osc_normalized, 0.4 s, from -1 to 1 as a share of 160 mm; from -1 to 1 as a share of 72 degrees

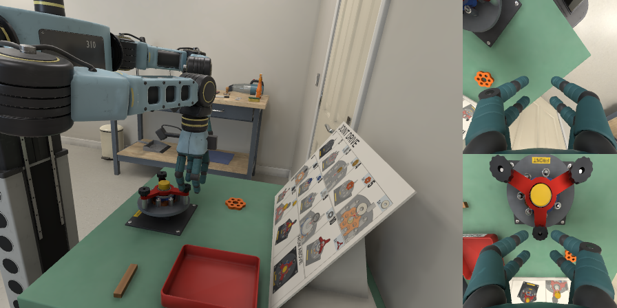R 440 -33 109, 0 0 -100, -8 100 0, 33, tips 19 -25 131, 19 24 131, -19 24 131, -19 -24 131. L 366 178 141, 0 0 -100, -75 66 0, 33, tips 19 24 131, 19 -24 131, -19 -24 131, -19 24 131. Base. Camera 647 -584 403, -20 92 -34, 97 24 9

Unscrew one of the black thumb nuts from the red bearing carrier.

[0.002, 0.001, -0.047, 0.000, 0.000, 0.000, 0.62, 0.000, 0.045, 0.000, 0.000, -0.044, 0.000, 0.000, -0.044, 0.000, 0.000, 0.044, 0.000, 0.000, 0.000, 0.000, 0.000, 0.000, 0.000, 0.42, 0.000, 0.000, 0.000, 0.000, 0.000, 0.000, 0.000, 0.000, 0.000, 0.000, 0.000, 0.000, 0.000, 0.000, 0.000]
